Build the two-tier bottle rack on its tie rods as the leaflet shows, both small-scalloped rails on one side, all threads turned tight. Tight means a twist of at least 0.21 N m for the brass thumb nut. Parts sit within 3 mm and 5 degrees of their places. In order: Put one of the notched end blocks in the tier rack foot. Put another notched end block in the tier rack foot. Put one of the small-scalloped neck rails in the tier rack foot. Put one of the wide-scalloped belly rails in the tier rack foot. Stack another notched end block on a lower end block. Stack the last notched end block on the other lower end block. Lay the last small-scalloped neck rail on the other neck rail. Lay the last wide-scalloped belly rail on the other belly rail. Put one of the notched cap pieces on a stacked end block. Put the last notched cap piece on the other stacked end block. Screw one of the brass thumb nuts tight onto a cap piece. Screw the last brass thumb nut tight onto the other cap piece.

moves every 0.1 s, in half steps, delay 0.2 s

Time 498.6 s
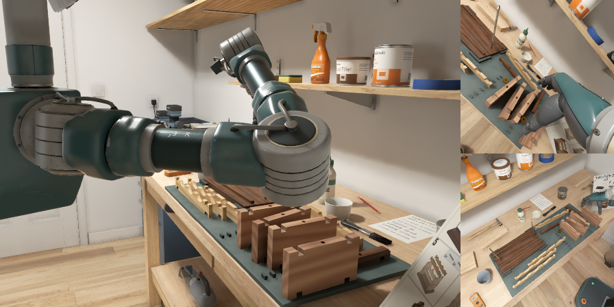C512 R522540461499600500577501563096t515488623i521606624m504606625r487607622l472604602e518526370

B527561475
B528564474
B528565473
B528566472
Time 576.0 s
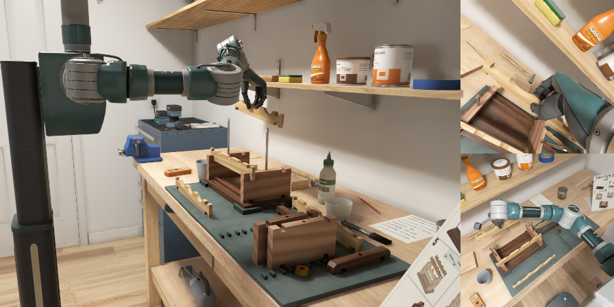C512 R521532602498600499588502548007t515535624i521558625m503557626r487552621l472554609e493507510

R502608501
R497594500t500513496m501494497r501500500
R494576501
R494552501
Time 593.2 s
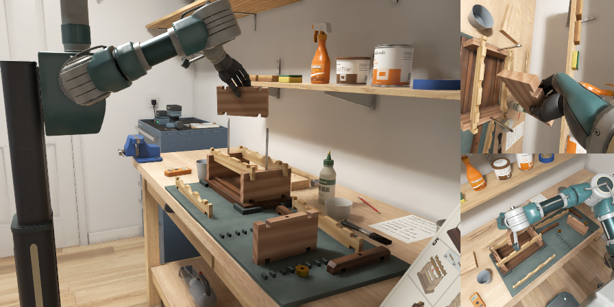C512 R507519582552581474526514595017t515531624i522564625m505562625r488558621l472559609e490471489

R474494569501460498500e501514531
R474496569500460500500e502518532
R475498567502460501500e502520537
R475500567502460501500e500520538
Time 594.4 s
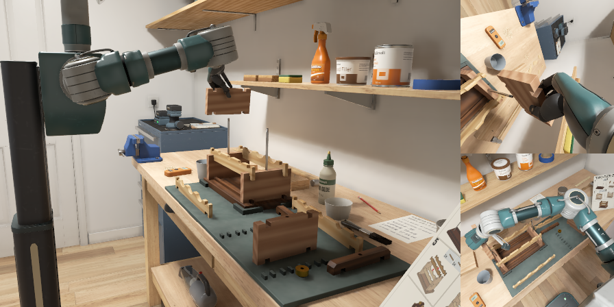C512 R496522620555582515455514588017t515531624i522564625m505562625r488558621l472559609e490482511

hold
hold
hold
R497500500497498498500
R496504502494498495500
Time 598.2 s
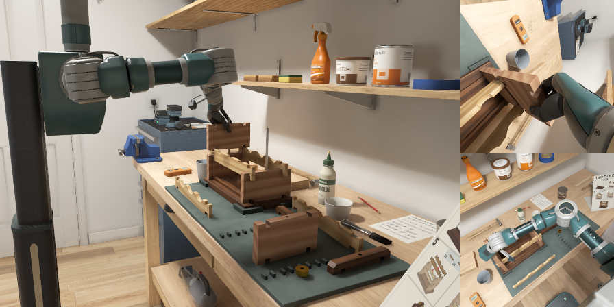C512 R496556620559580508454525585017t515530625i520563625m503561626r488558621l472559609e491496517

R497508500
R497508500
R497508500
R497510500
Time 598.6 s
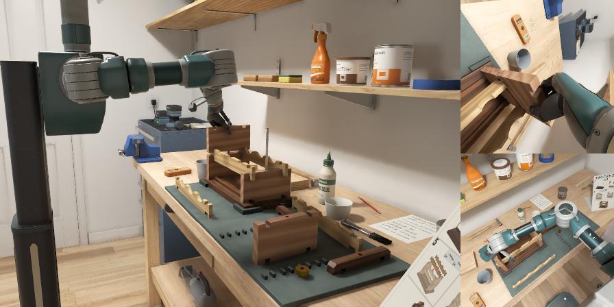C512 R496558620559580508454525585017t515530625i520563625m503561626r488558621l472559609e491497517

R497510500
R497510500
R497506500
hold
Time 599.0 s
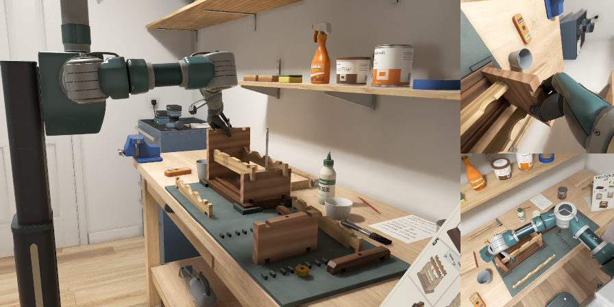C512 R496561620559580508454525585017t515530625i520563625m503561626r488558621l472559609e491499517

hold
R497500500
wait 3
Rt500515496i501490497m501496499r500499500
R497502500t500503500i500498500m500499500r500499500
R497504500t500499500i500501500m500501500r500501500l500501500
Rt500499500i499501500m500502500r500502500l500502500
Rt500499500i500502500m500503500r500503500l500503500
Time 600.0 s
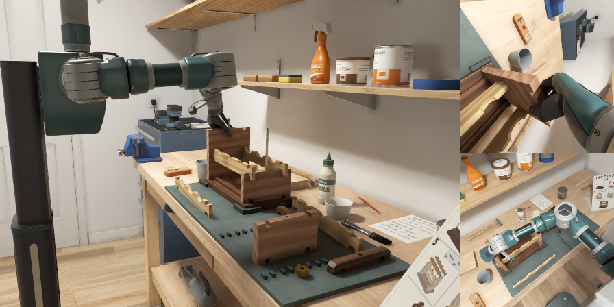C512 R496561620559580508454525585019t515529625i520564625m503561626r488558621l472559609e491499517

Rt500498500i500503500m500503500r500503500l500503500
Rt500493499i500508500m500508500r500511500l500509500
Ri501508500m500509499r500511500l500511500
Ri501504500m501506499r500509500l501510500
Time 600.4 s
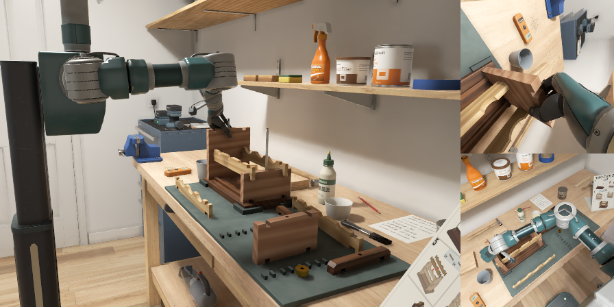C512 R496561620559580508454525585024t514527625i520566625m503564626r488561621l472562609e491499517

Rt501499500i501500500
hold
R497498500
R497496500
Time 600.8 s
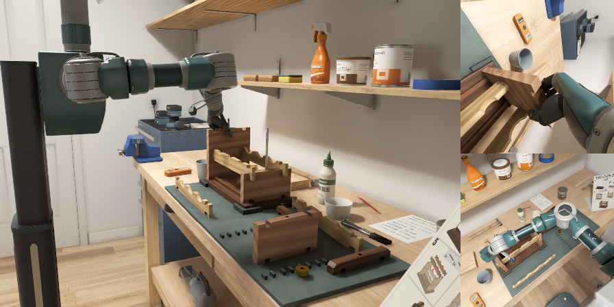C512 R496561620559580508454525585037t515521624i521572625m504572625r488572621l473575609e491499517

hold
R497494500
R497486500
R496470499
R496448499
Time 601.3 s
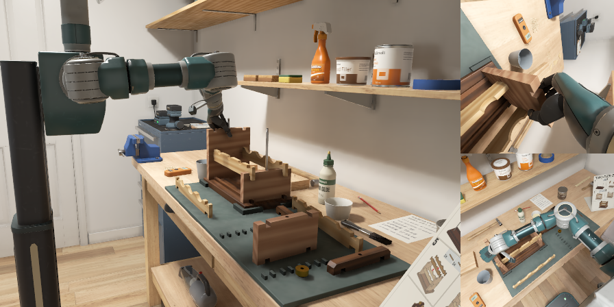C512 R496561620559580508454525585036t515521624i521572625m504572625r488572621l473575609e491499517

R497430498
R499418494
R501418483e500458480
R507430462502498501500e508462458
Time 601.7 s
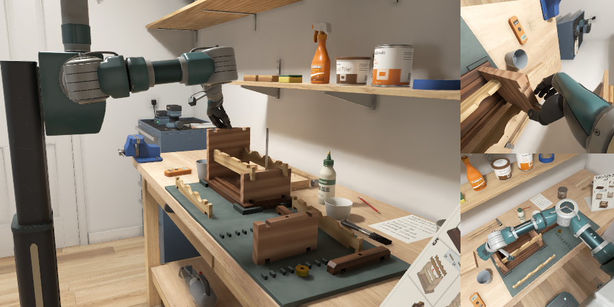C512 R495551620559580508454525585036t515521624i521572625m504572625r488572621l473575609e491494516

R511448437
R520468414502500501500
R521482399503500502500
R524494392503500502500e516504386
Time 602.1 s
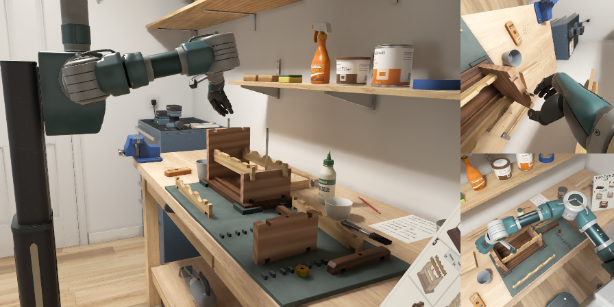C512 R497536613559580510453524585036t515521624i521572625m504572625r488572621l473575609e492486508

R524504392503498502500
R523510393503498502500
R522516395503500502500
R522520395503500502500e485524386
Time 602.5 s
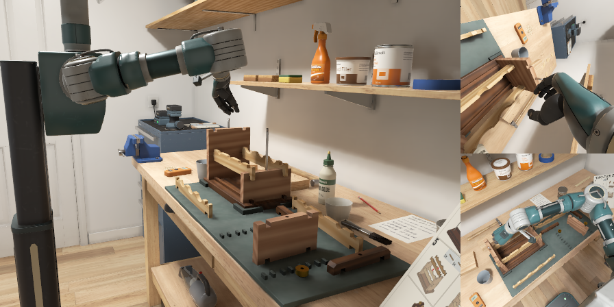C512 R502534591558581512452521585036t515521624i521572625m504572625r488572621l473575609e495487484

R523522396503498502500
R523522396503498502500
R523526396505500504500
R523528396505500504500
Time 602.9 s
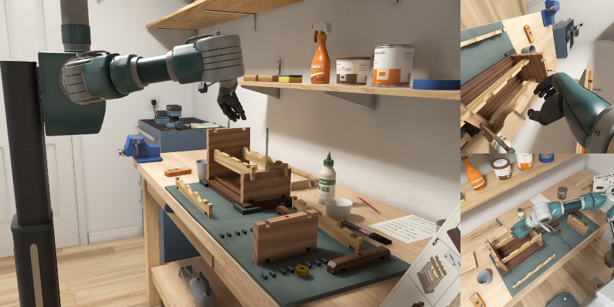C512 R507538568556581516451517586036t515521624i521572625m504572625r488572621l473575609e492493460

R523530396e447524405
R522530398503498502500
R521530399503498502500
R522532398503500502500
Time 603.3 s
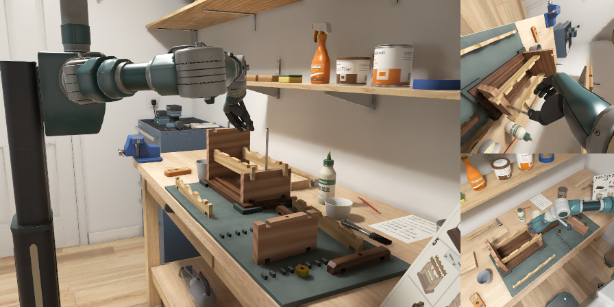C512 R513544545554582519450513586036t515521624i521572625m504572625r488572621l473575609e482499438

R524534399503500502500
R524536399503498502500
R522536398503498502500
R522536398503500502500
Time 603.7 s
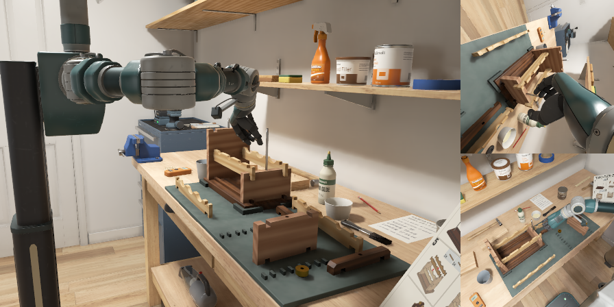C512 R517551524552582522449509586036t515521624i521572625m504572625r488572621l473575609e469504422

R524536399503500502500
R522538400503498502500
R522540400503498502500
R522542400503498502500
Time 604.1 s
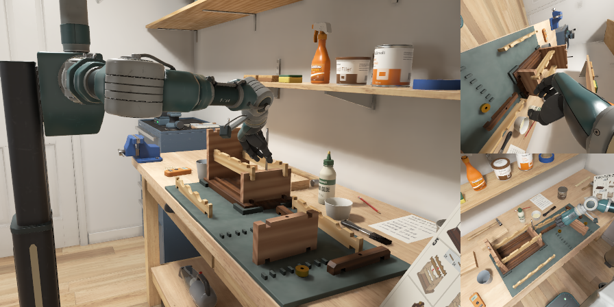C512 R522559502550583525448505586036t515521624i521572625m504572625r488572621l473575609e457506413

R521542402503500502500
R520544406502500501500
R517542414502500501500
R514538430
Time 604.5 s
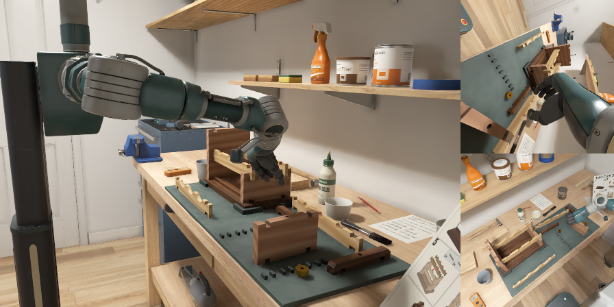C512 R527568481548583529447501585036t515521624i521572625m504572625r488572621l473575609e451506410

R511530450
R505522474
R500514490498500499500
hold
